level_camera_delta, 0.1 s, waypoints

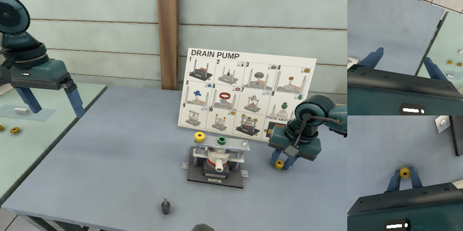R 331 453 318, 0 100 0, -88 0 48, 26. L -288 255 335, 0 100 0, -99 0 15, 110. Base. Head 9 39. Camera 1269, 0 63 77, 100 0 0

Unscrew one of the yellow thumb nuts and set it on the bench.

R500501500500500500474 L500500500 B499500500
